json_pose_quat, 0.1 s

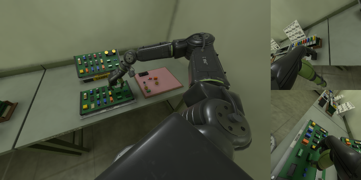R 458 -175 77, -2 1 -100, 38 92 0, 24, tips 15 20 124, 15 74 125, 7 43 74, -10 40 66, -22 39 59. L 437 379 262, -1 0 -100, -98 -20 1, 96, tips 15 12 123, 21 -106 124, 4 -106 125, -13 -107 122, -28 -104 102. Base. Head -36 51. Camera 83 -45 521, 51 -38 -77, -59 -80 0
{"right": {"position": [0.458, -0.175, 0.077], "rotation": [0.010, -0.196, -0.981, -0.002], "gripper": 0.024, "thumb": [0.015, 0.020, 0.124], "index": [0.015, 0.074, 0.125], "middle": [0.007, 0.043, 0.074], "ring": [-0.010, 0.040, 0.066], "little": [-0.022, 0.039, 0.059]}, "left": {"position": [0.437, 0.379, 0.262], "rotation": [0.004, 0.774, -0.633, -0.001], "gripper": 0.096, "thumb": [0.015, 0.012, 0.123], "index": [0.021, -0.106, 0.124], "middle": [0.004, -0.106, 0.125], "ring": [-0.013, -0.107, 0.122], "little": [-0.028, -0.104, 0.102]}, "base": [0.000, 0.000, 0.000], "head": [-0.637, 0.884]}

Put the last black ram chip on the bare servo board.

{"right": {"position": [0.454, -0.209, 0.078], "rotation": [0.008, -0.050, -0.999, -0.004], "thumb": [0.015, 0.021, 0.124], "ring": [-0.010, 0.041, 0.066], "little": [-0.021, 0.039, 0.059]}, "left": {"position": [0.437, 0.379, 0.263]}}
